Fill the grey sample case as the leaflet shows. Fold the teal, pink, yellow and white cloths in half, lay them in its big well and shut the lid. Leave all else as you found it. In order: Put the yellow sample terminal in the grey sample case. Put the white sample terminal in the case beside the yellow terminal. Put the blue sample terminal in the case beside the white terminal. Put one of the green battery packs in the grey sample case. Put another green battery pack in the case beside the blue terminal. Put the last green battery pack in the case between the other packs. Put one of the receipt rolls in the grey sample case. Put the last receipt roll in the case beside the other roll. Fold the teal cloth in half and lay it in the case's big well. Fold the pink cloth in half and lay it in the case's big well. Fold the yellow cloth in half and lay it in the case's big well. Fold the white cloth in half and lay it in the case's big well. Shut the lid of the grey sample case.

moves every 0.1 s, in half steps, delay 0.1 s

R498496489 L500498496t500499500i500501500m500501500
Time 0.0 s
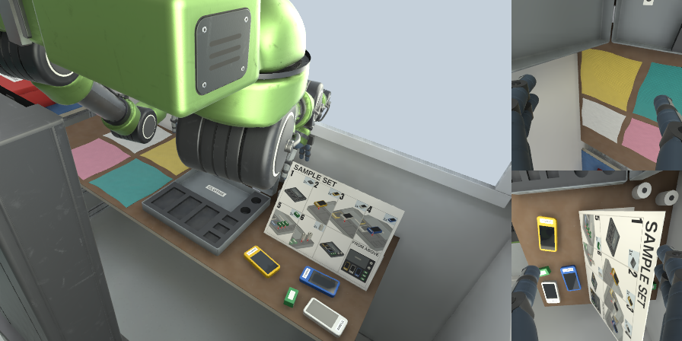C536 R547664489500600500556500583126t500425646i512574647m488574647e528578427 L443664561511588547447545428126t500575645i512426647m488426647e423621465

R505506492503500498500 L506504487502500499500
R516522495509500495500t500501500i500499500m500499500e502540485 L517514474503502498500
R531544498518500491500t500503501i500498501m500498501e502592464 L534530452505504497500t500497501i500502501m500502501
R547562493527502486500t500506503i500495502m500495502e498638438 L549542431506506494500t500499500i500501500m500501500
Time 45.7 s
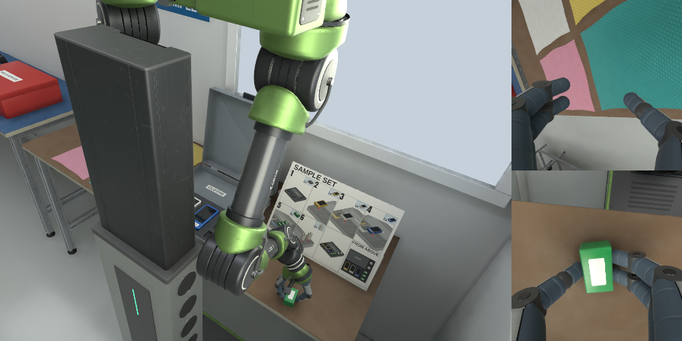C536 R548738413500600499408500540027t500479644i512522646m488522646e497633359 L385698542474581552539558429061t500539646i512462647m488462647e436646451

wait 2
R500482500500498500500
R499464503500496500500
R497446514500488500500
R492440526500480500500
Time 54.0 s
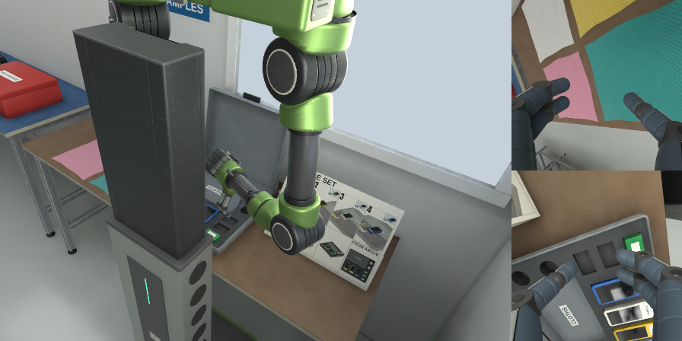C536 R499706478500600500425500434044t500469646i512530647m488530646e538645399 L391698553474581552539559429061t500539646i512462647m488462647e443646462

L495496491502500499500 B516500500
L491494485
hold
hold
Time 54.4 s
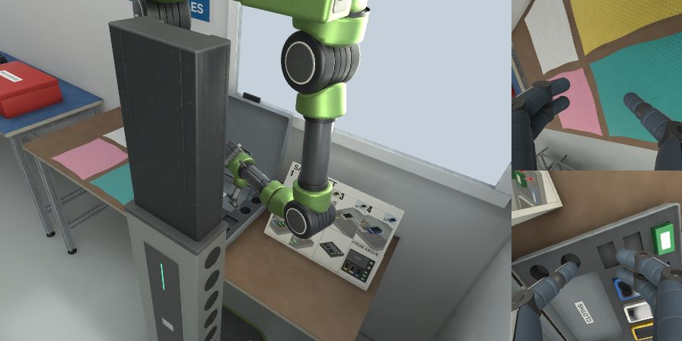C536 R505706487500600499425499434044t500469646i512530647m488530646e544645406 L397698561474581552539558429061t500539646i512462647m488462647e448645469

hold
hold
R507502508
hold
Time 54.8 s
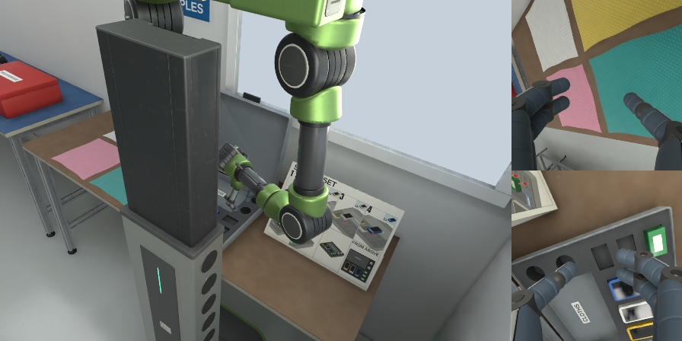C536 R503706484500600500425500434044t500469646i512530647m488530646e543645405 L396697559474581553539559429061t500539646i512462647m488462647e447645469

hold
hold
R510484497504504500500t500499500i500501500m500501500
R524468502508510498500t500498500i500502500m500502500
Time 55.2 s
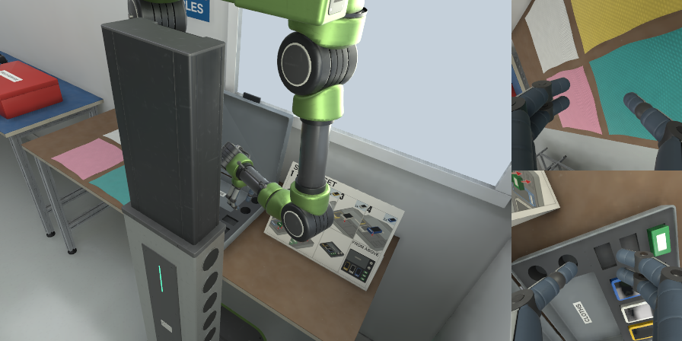C536 R504706485500600500425500434044t500469646i512530647m488530646e543645405 L396698560474581553539559429061t500539646i512462647m488462647e448645469

R546448507512518497500
R560432510517524497500t500497500i500503500m500503500
R570424511520528498500i500502500
R574422514521530497500t500497500i500503500m500503500
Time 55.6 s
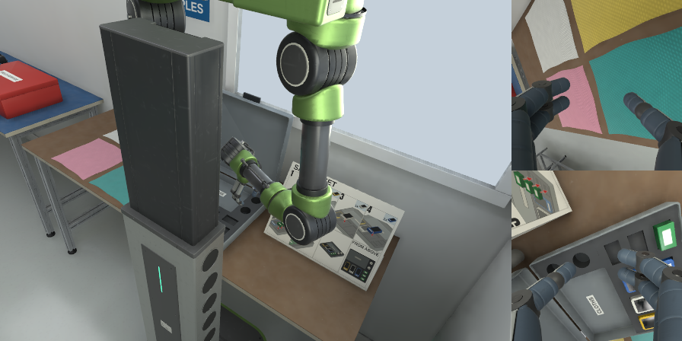C536 R510698486501600506419505441048t500467646i512532647m488532646e545644402 L396698560474581553539559429061t500539646i512462647m488462647e448645469

R577426515523532495500
R579430518523530495500t500497500i500503500m500503500
R581434521520530498500
R583436525516528500500t500498500i500502500m500503500
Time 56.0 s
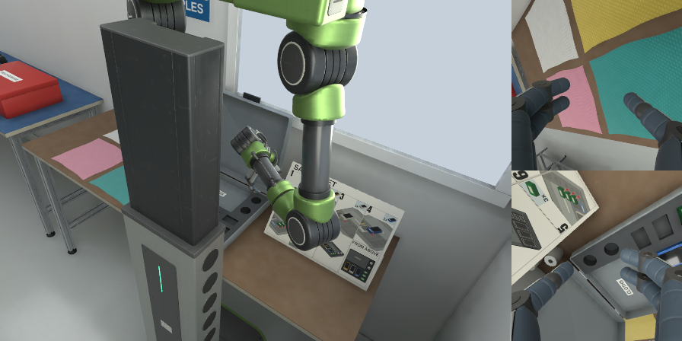C536 R523685489505598519410512458053t500464646i512534646m488534646e545643396 L396698560474581553539559429061t500539646i512462647m488462647e448646469

R585438525511526503500i500502500
R585438528509526504500t500498500i500502500m500502500
R586440530510524505500t500498500i500502500
R588444533510524505500t500497500i500503500m500502500
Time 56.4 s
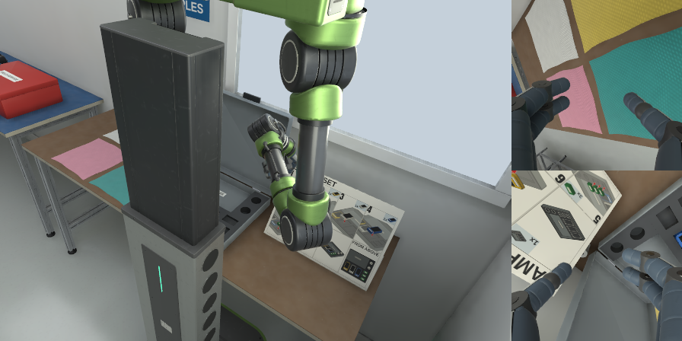C536 R538674494507597525404513474057t500463646i512537646m488537646e539643395 L396698560474581553539559429061t500539646i512462647m488462647e448646469

R590450537510524505500
R593458537509524506500t500497500i500503500m500503500
R595470541509524506500
R597484544506522506500t500497500i500503500m500504500
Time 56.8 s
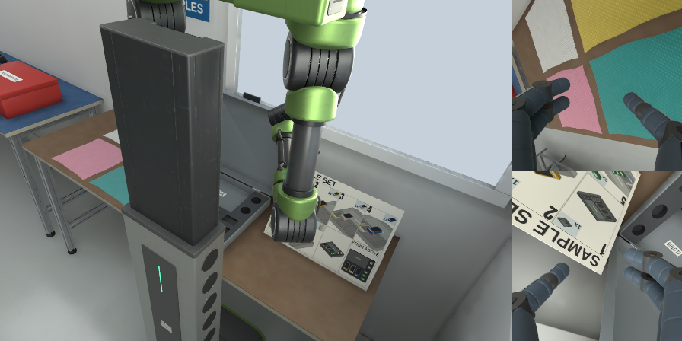C536 R553666501506595530401510489063t500460646i512539646m488539646e533645402 L396698560474581553539559429061t500539646i512462647m488462647e448646469

R598496546504518507500
R596508547500514507500t500498500i500503500
R588530549497510507500i500502500
R576550548497506507500t500499500
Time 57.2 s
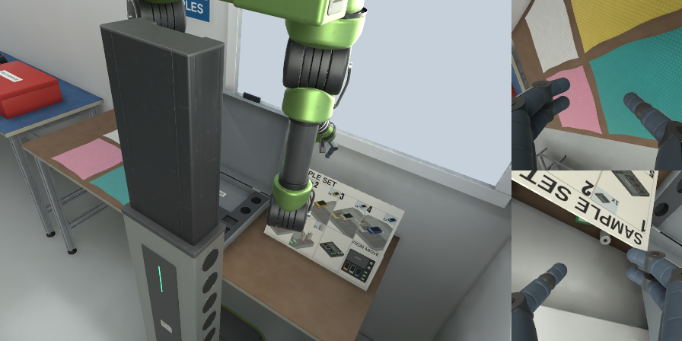C536 R570664509505595531400505500068t500457646i512542646m488542646e532646414 L396698560474581553539559429061t500539646i512462647m488462647e448645469

R555562537498498504500
R536564520499488503500
R522564510501482502500
R519562507501480502500
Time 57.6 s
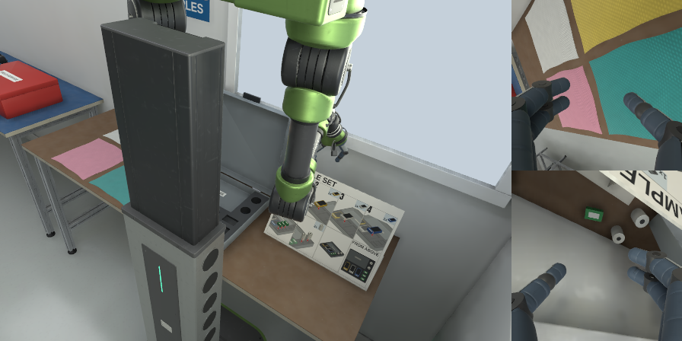C536 R581674516501596529400501500070t500456646i512543646m488542646e534646422 L396698560474581553539559429061t500539646i512462647m488462647e448645469

R519562507502482503500
R519562512502486503500
R518562515500490504500
R516562518500496504500
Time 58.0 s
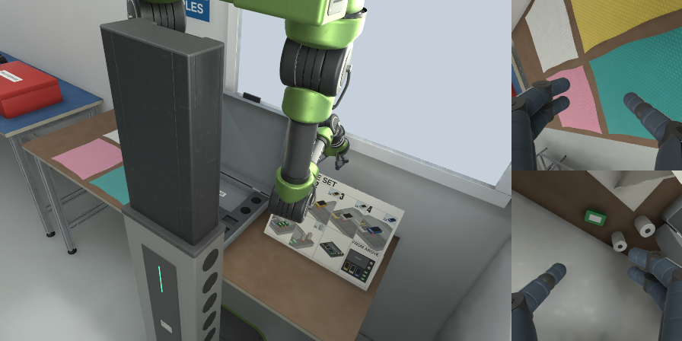C536 R584685518496596529401499489070t500456646i512543646m488542646e535646422 L396698560474581553539559429061t500539646i512462647m488462647e448645469

R511562519500504507500
R507562519500512507500
R501560518497522507500
R496560516494530506500
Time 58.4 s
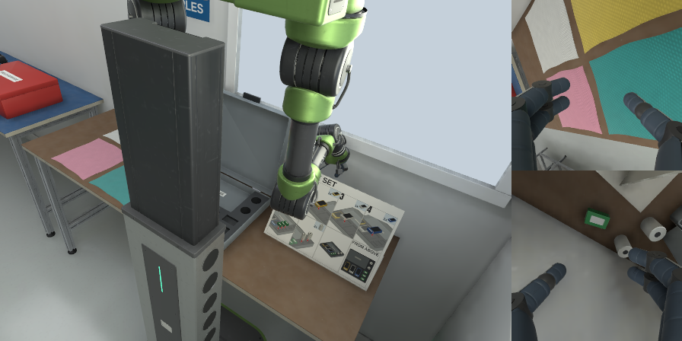C536 R587696522493595529401495490070t500456646i512543646m488542646e536646426 L396698560474581553539559429061t500539646i512462647m488462647e448645469

R489560513490536506500
R486558511490538506500
R487540506490528503500
R494520501496516500500
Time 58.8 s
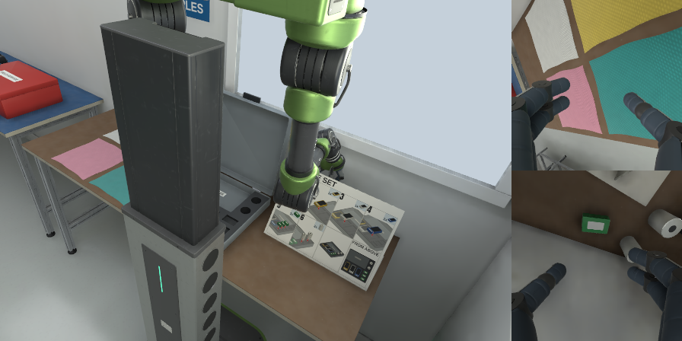C536 R586707525494597525401491510070t500456646i512543646m488542646e539645432 L396698560474581553539559429061t500539646i512462647m488462647e448645469

hold
hold
hold
R497520502492510502500
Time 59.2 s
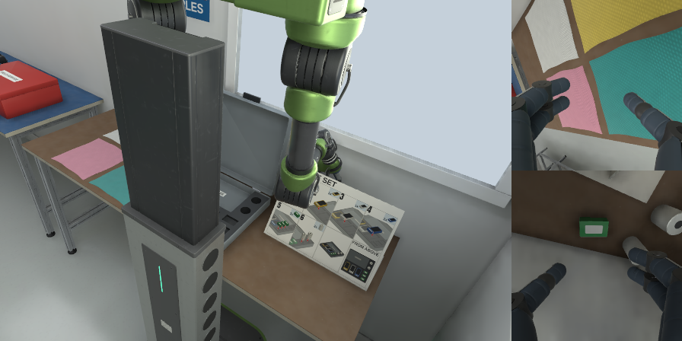C536 R585709525496597524402491517070t500456646i512543646m488542646e539645434 L396698560474581553539559429061t500539646i512462647m488462647e448645469

R492542507486522504500
R491556508482524501500
R491556505482518497500
R496546500482508497500
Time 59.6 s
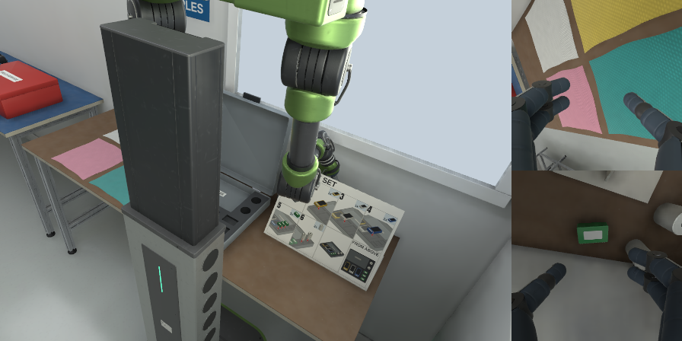C536 R584715526496598518404491526070t500456646i512543646m488542646e541643440 L396698560474581553539559429061t500539646i512462647m488462647e448645469

R496536498485504498500
R498528497487502498500
R499524498491500496500
R499522498490500495500
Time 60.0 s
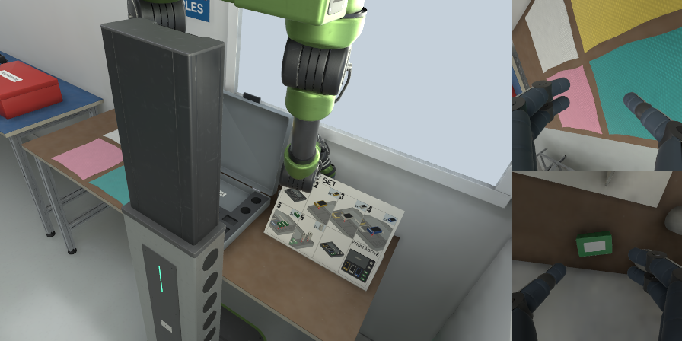C536 R583723526498600509405496531070t500456646i512543646m488542646e542641448 L396698560474581553539559429061t500539646i512462647m488462647e448645469

R500522500489500493500
R500524500488500491500
R500526500486500492500
R499530498488500496500
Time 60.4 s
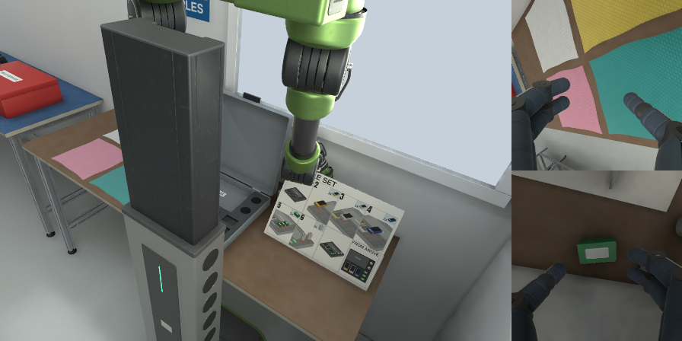C536 R583727526502600502405502531070t500456646i512543646m488542646e543639453 L396698560474581553539559429061t500539646i512462647m488462647e448645469

R499530498491500501500
R501530497493500504500
R502528499
R501528497500500504500
